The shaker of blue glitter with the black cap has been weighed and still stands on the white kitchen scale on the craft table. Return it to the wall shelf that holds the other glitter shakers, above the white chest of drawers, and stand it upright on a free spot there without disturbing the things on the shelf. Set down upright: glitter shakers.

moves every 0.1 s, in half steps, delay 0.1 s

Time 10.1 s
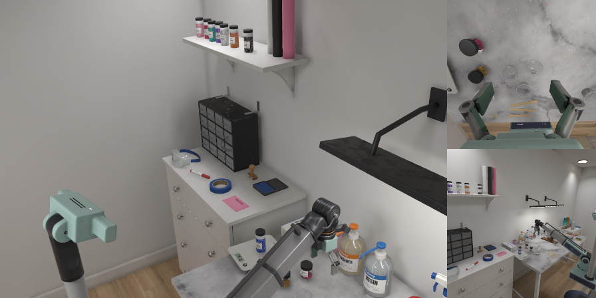C526 R572770563500600500549500413096e554724549

hold
B500502499
B500506498
B500513495
B500520493
B500526490
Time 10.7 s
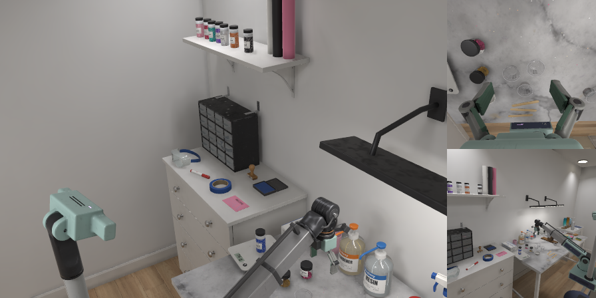C526 R572770565500600500548500412096e554724551

B500532488
B500538485
B499545483
B498550481
B498555479
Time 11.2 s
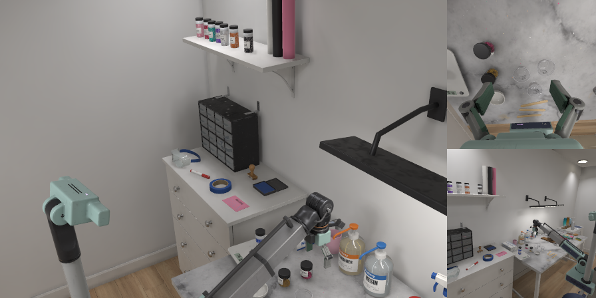C526 R568770573500600500544500410096e550724559

B497559478
B495563476
B494566475
B493569474
B491572473
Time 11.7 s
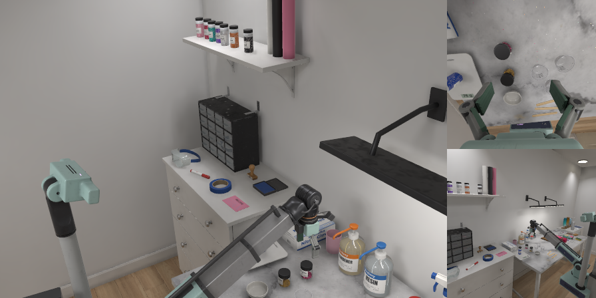C526 R561770588500600500536500407096e542724575

B489574472
B488575472
B486575472
B484575471
B483574471
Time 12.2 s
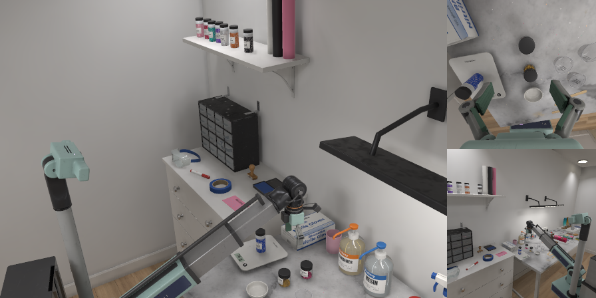C526 R550770605500600500526500404096e531724594

B482573472
B481570473
B480567474
B479564475
B480560476
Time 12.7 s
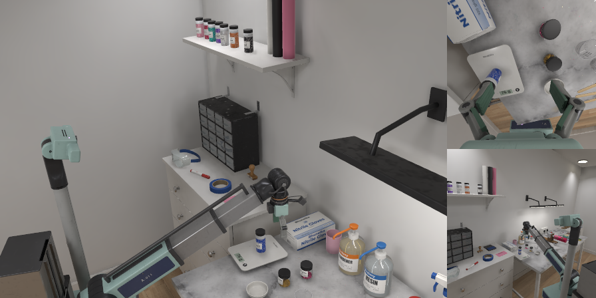C526 R539770620500600500517500401096e518724612

B480556478
B481551479
B482546481
B483540483
B484535486
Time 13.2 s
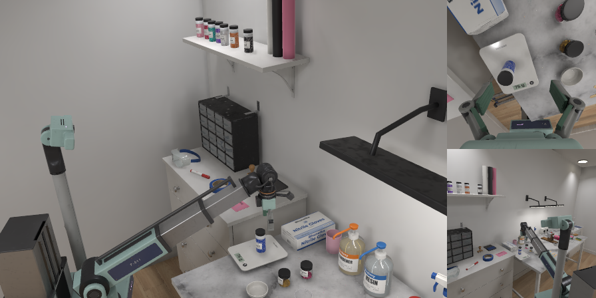C526 R528770632500600500509500400096e507724626

B487530488
B490524490
B492518492
B494512495
hold
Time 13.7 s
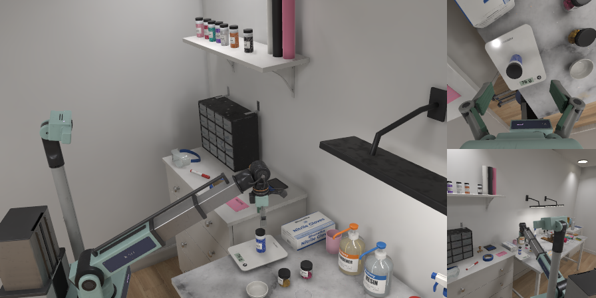C526 R523770637500600500505500400096e501724633

hold
hold
hold
hold
R492502498503494486500
R482504497506486472500
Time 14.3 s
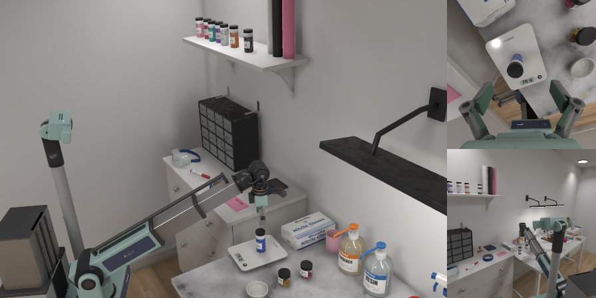C526 R523770638500600500505500400096e500724633

R474506496508480459500
R472506496507480457500
R474506498507480455500
R474504498509480455500
R474506496509480455500
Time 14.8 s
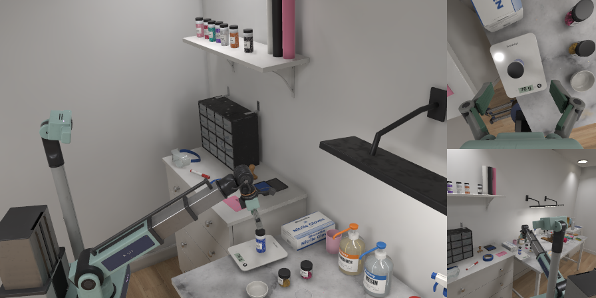C526 R518771637524597507517502402096e482727629

R474504496509480457500
R472504496507480457500
R472500498508480459500
R480500499506486470500
hold
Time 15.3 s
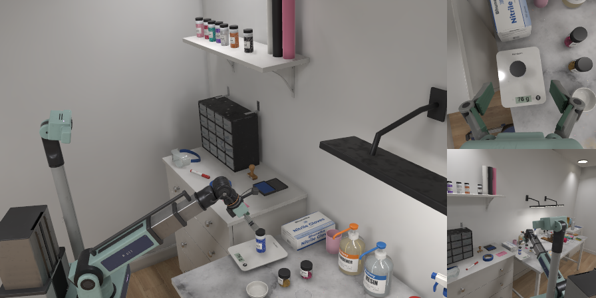C526 R512772636551584518532501405096e462736622

hold
hold
hold
R506522504500500498500
R514544507502500496500
R523570513503500492500
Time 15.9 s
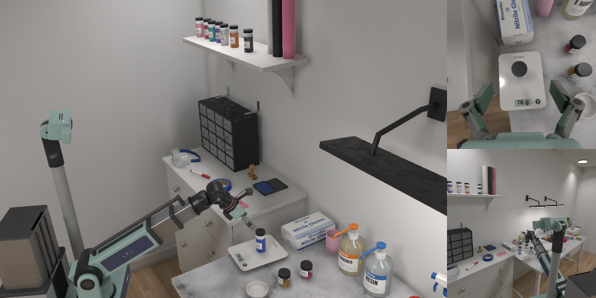C526 R511772636556580522535500407096e457739621

R529580516503500488500
R533584518505500486500
R535580518505500486500
R535570516505500488500
R533558514503500490500
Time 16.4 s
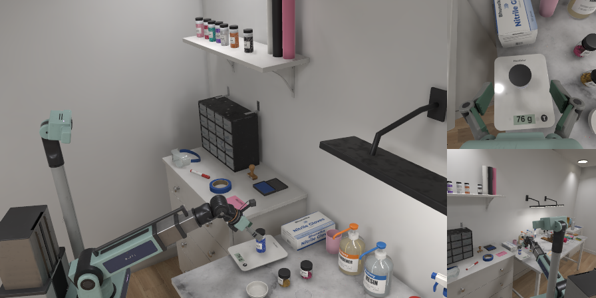C526 R517788640562574524536500407096e459755622

R529542512
R523530511
R514516507500500498500
hold
R502502502
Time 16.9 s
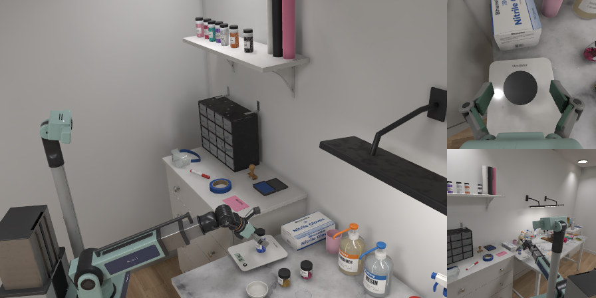C526 R523798642566571525536500407096e462764624

R500500500500500500460
R500500500500500500460
R500500500500500500460
hold
R500500500500500500460
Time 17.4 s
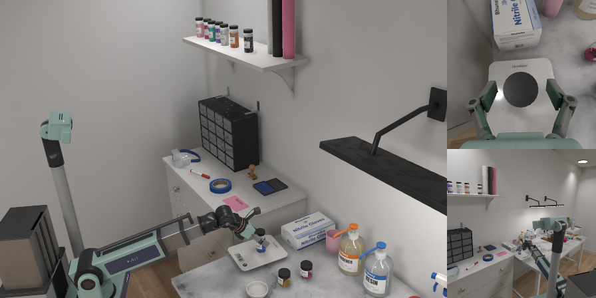C526 R523798642566571525536500407075e462764624

R500500500500500500473
hold
hold
hold
hold
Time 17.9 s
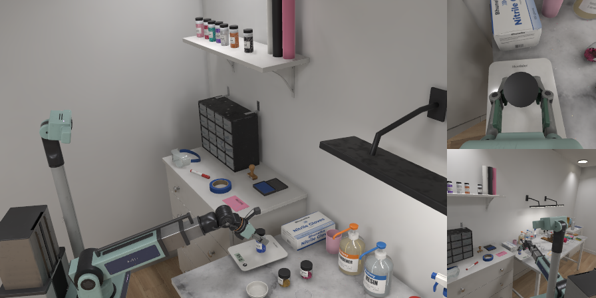C526 R523798642566571525536500407040e462764624

hold
R500500500500500500495
hold
hold
R500498500
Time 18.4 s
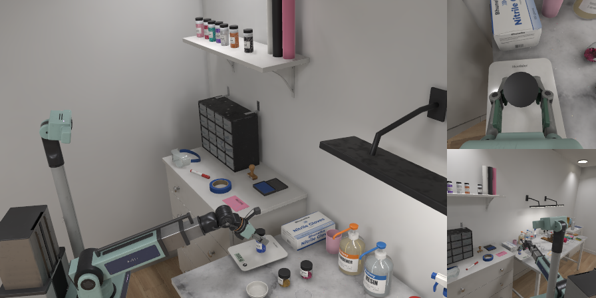C526 R523798642566571525536500407040e462764624

R500492500e500492500
R500484500e500484500
R500472500e500472500
R500464500e500462500
R500454500e500452500
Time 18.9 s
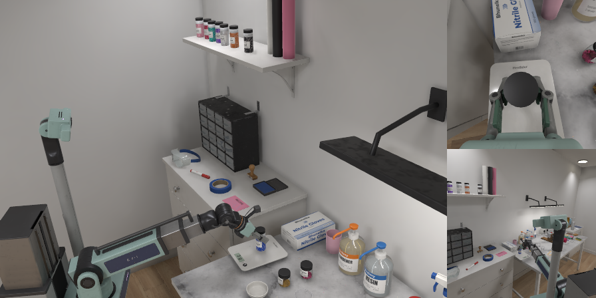C526 R523795642566571525536500407040e462762624

R500444500e500444500
R500436500e500436500
R500428500e502430500
R500428500e502430500
R500434500e500434500
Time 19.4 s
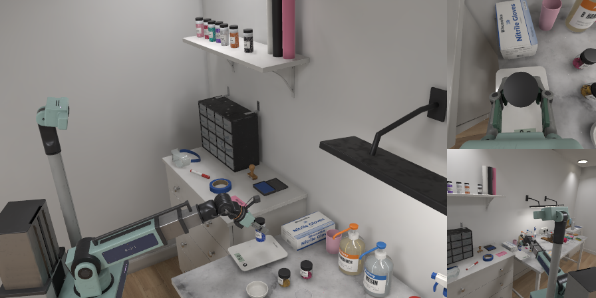C526 R523782642566571525536500407040e462750624

R500438500e500438500
R500442500e500442500
R500442500e500442500
R500442500e500442500
R500442500e500442500
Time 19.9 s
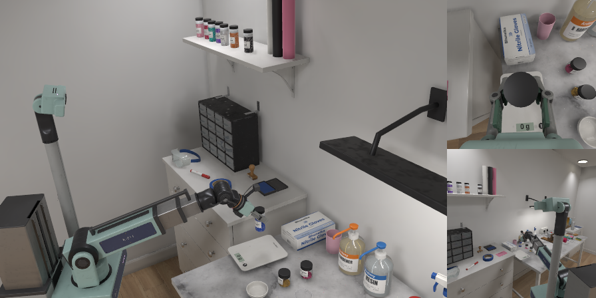C526 R523769642566571525536500407040e462737624

R500444500e500444500
R500444500e500444500
R500442500e500442500
R500440500e500440500
R500440500e500440500
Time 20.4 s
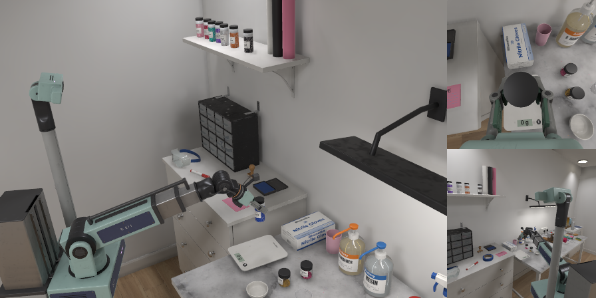C526 R524757642566571525536500407040e462725624

R500442500e500442500
R500442500e500442500
R500444500e500444500
R500444500e500444500
R498444500e500444500
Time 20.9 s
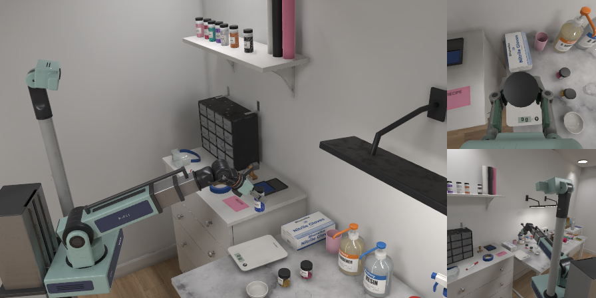C526 R524745642566571525536500407040e462712624

R498442500e500442500
R500440500e500440498
R500442500e502442500
R500442500e502442500
R500444500e500442500
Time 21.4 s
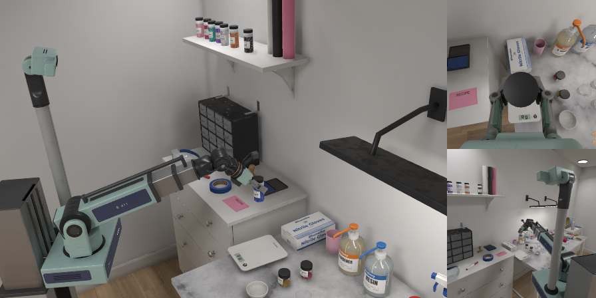C526 R523732642566571525536500407040e462700624

R500446500e500446500
R500454500e500452500
R500462500e500462500
R500472500e500472500
hold
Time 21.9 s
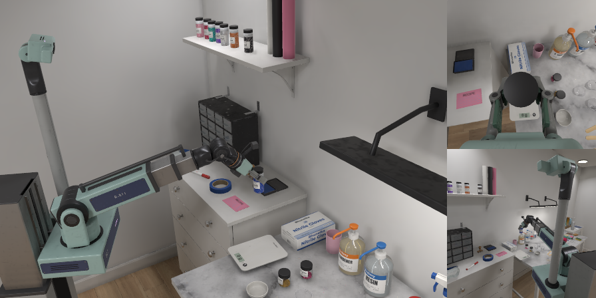C526 R523723642566571525536500407040e462689624

hold
R500496500
hold
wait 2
R500494502
R498472506
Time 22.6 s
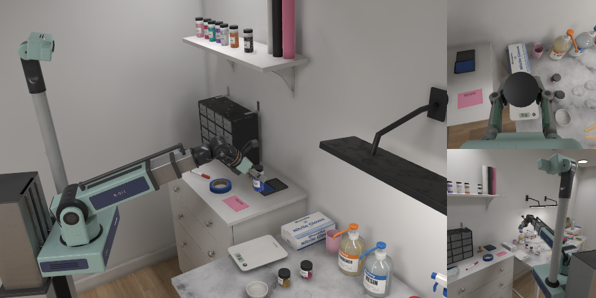C526 R523721642566571525536500407040e462688624

R495444514
R492410525
R490388535
R489374543
R487370549
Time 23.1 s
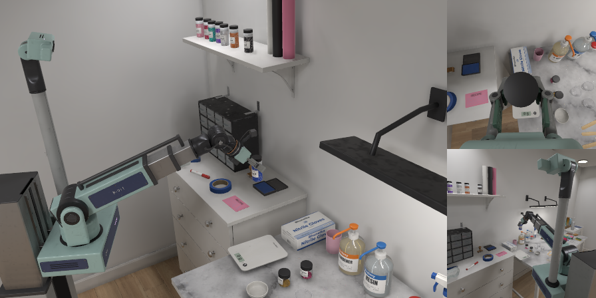C526 R522709646566571525535500407040e462677627

R485368553
R484370557
R484370561
R482372565500502500500
R482374567
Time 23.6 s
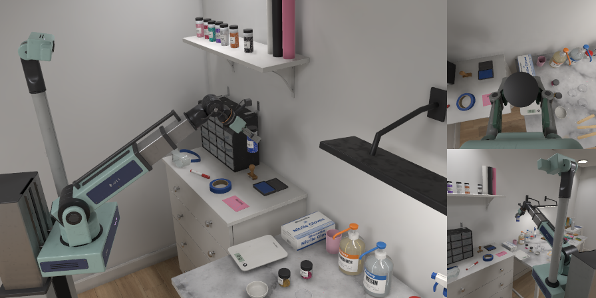C526 R519681657566571525535500406040e460653637

R480376571
R481378573
R479380577502500500500
R477382580
R477384584
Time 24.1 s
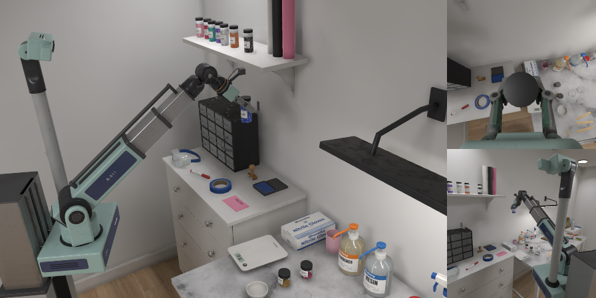C526 R515655672566571524534499406040e458630650

R477386586
R475388588
R474390590500502500500
R474392592
R472396596
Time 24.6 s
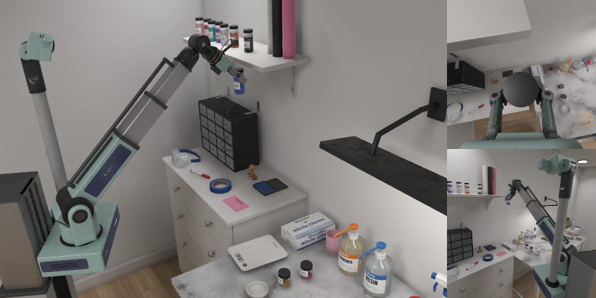C526 R509631690566571524534500406040e455608667

R472398598
R470400600
R470402600
R470410600
R472420596
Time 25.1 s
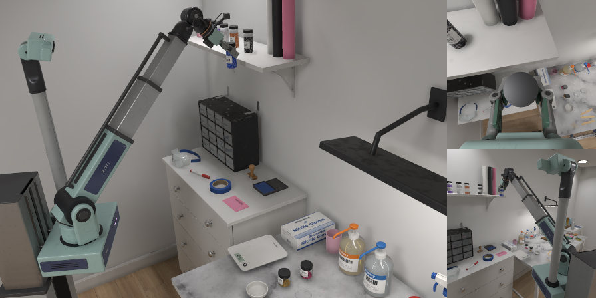C526 R503610710566571523533500406040e451587686

R473434586
R478450569
R485470543
R493486520
hold
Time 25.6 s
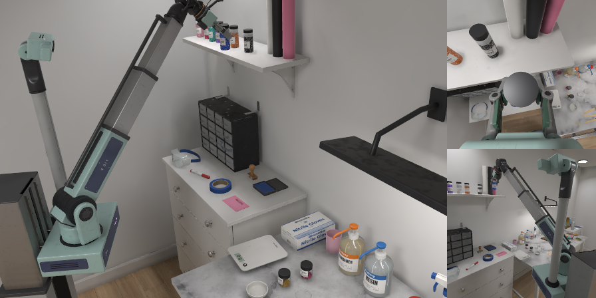C526 R497596727566571523533500406040e447574701

hold
hold
R495500520500498500500
R489500543500494500500
R484500569500490500500
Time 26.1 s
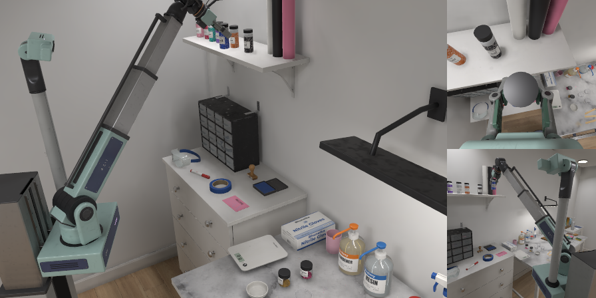C526 R497596729566571524534500406040e447574702

R485502585500488500500
R490502597502484500500
R499506606502482500500
R511512614500482500500
R525518615500484500500
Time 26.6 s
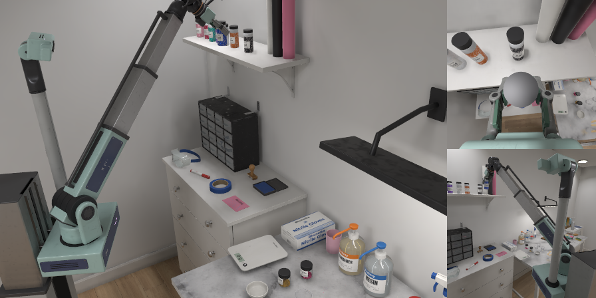C526 R494597748564571531543500410040e446574715

R539524604500488500500
R545528587
R548534567
R545536549
R536540534
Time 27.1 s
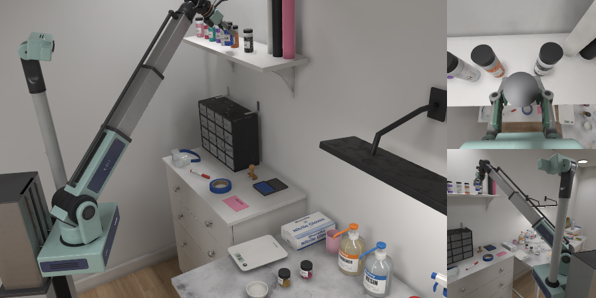C526 R502602767561571535549500413040e454577732

R525538520
R515534509
R506524504
R502514500
hold
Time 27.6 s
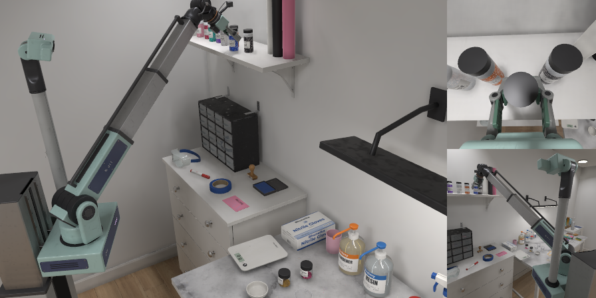C526 R507609771561571535549500413040e459584736

hold
hold
R500500500500500500512
hold
hold
hold
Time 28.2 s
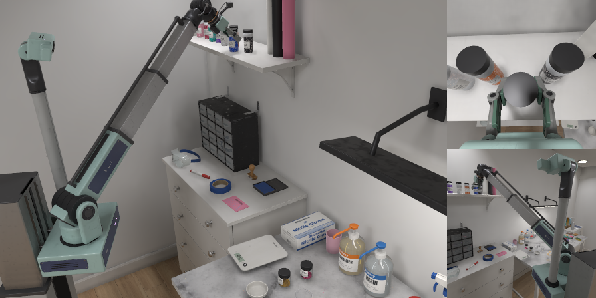C526 R507610771562571535549500413051e459585736

R498498498
R488494493
R473486486
R454480477
R440474468500500500540
R427472460500500500540
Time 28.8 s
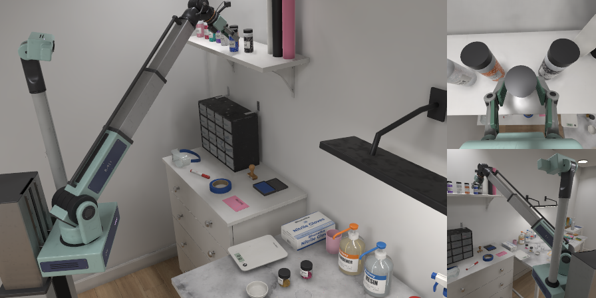C526 R503608769562571535549500413052e456584734

R419472455500500500540
R421474457500500500534
R427478460
R442484468
R454490475
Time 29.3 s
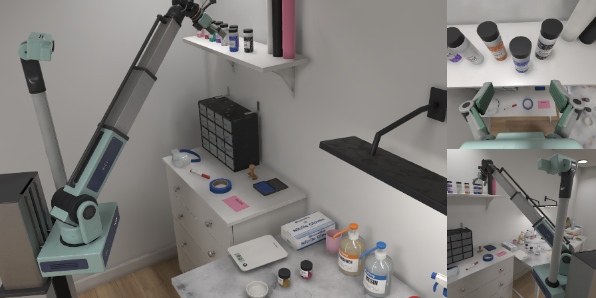C526 R488602760562570535549500413095e441579726

R471494486
hold
hold
hold
hold
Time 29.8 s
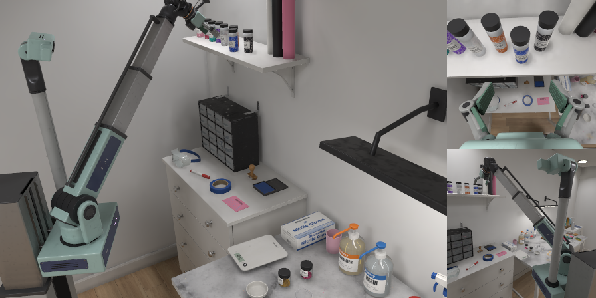C526 R482601757562571535549500413095e436578723

hold
hold
hold
hold
hold
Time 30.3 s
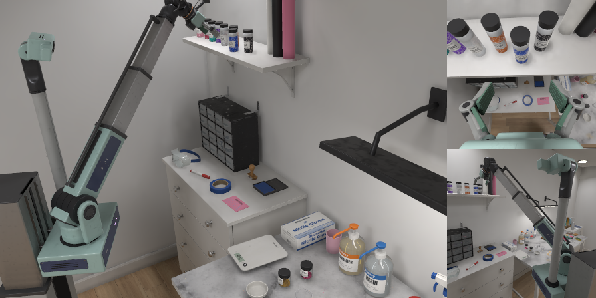C526 R482601757562571535549500413095e436578723

hold
hold
hold
hold
hold
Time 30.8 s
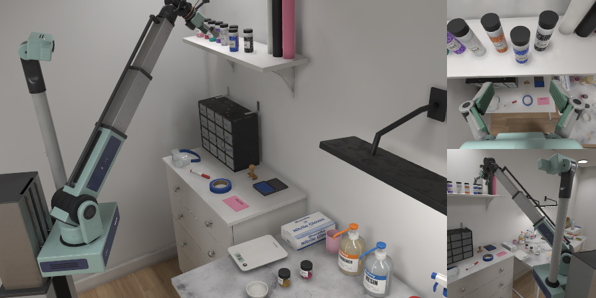C526 R482601757562571535549500413095e436578723

done
